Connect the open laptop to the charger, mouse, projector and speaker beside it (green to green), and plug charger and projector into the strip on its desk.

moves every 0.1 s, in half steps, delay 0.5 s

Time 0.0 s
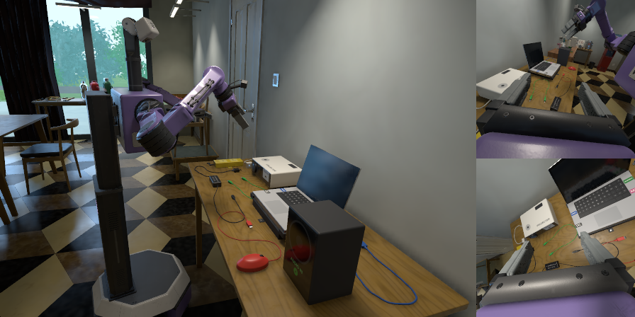C518 R509555535556575535514533407094e442555453 L456572636555508417416504445094e350535699

hold
R500494500 L500494500
R500482500e500482500 L500482500e500482500
R500462500e502464500 L500462500e500464500
R500444500e502446500 L500444500e498446500
R498432500e506438502 L500432500e496438498
R498438500e504444502 L498438500e498444498
R500442500e504446502 L500442500e498446500
R500448500e498446500 L500448500e500446500
R502456500e494448498 L500456500e504450502
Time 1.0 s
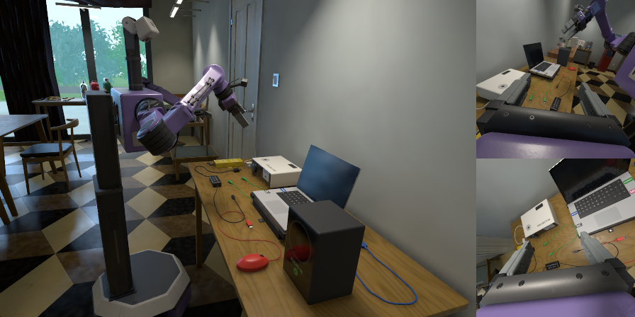C518 R509552535556575535514533407094e443551453 L456568636555508417416504445094e350531699

R500472500e492462498 Le504462502
hold
hold
hold
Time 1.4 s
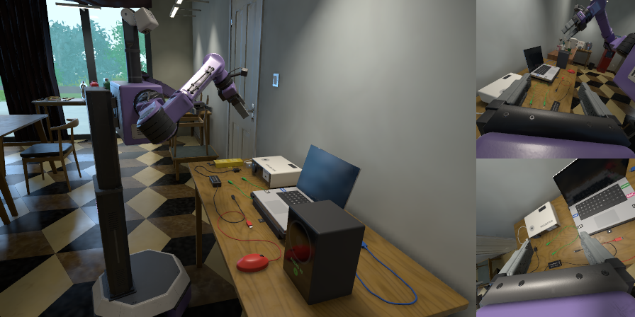C518 R509542535556575535514533407094e443542453 L456559636555508417416504445094e350522699

hold
hold
B500500495
B500500487
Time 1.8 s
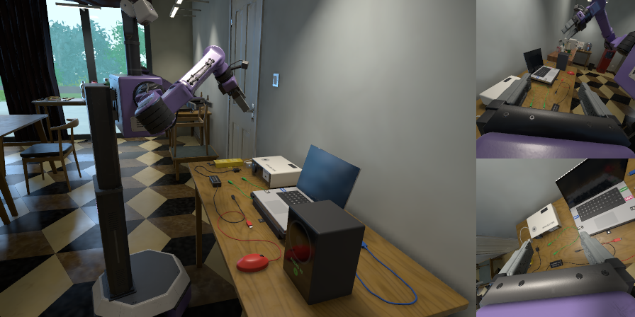C518 R509538535556575535514533407094e442538453 L456555636555508417417504445094e350517700

B499500476
R500500498 B499500467
R500500496 L502498498 B498500458
B499500451
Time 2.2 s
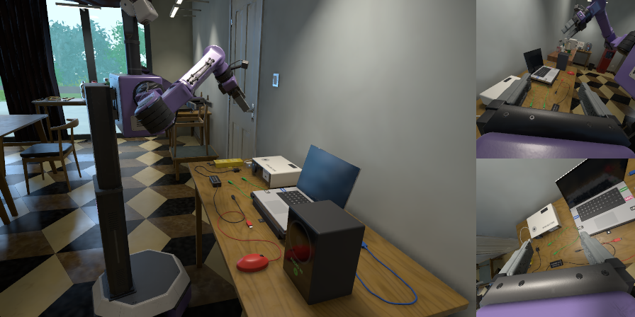C518 R509538535556575535514533407094e442538453 L456555636555508417416504445094e351517700

L502500498 B498500443
R500500498 B498500436
R500500498 B497500429
L499498498 B498500424
